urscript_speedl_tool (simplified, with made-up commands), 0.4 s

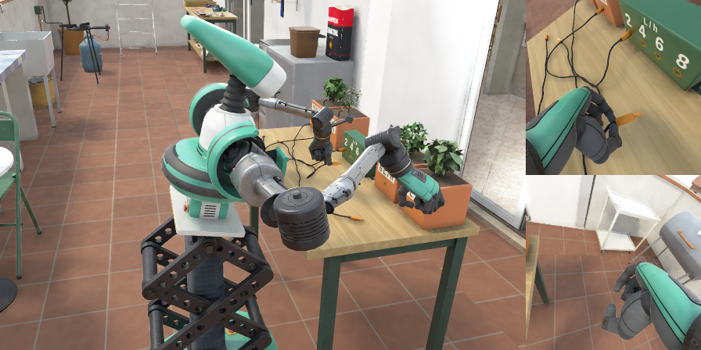R 397 566 1025, 7 98 20, 94 0 -35, 12, tips 17 28 106, 17 66 108, 7 44 74, -10 40 66, -21 39 59. L 253 698 1595, 22 95 -22, 16 -25 -95, 0, tips 17 -37 106, 19 -53 108, 7 -45 63, -10 -43 56, -22 -42 51. Base. Camera 758, 1 42 91, 100 -1 0

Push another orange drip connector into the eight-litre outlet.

right: speedl(in_tool([0.000, 0.000, 0.000, 0.00, 0.00, 0.00]), a=5)
right: rq_move(223)
right: set_thumb([0.000, 0.000, 0.000])
right: set_index([0.000, 0.000, 0.000])
right: set_middle([0.000, 0.000, 0.000])
right: set_ring([0.000, 0.000, 0.000])
right: set_little([0.000, 0.000, 0.000])
left: speedl(in_tool([0.017, -0.054, 0.034, 0.08, 0.06, -0.51]), a=5)
left: rq_move(255)
left: set_thumb([0.000, 0.000, 0.000])
left: set_index([0.000, 0.000, 0.000])
left: set_middle([0.000, 0.000, 0.000])
left: set_ring([0.000, 0.000, 0.000])
left: set_little([0.000, 0.000, 0.000])
set_base([0.000, 0.000, 0.000])
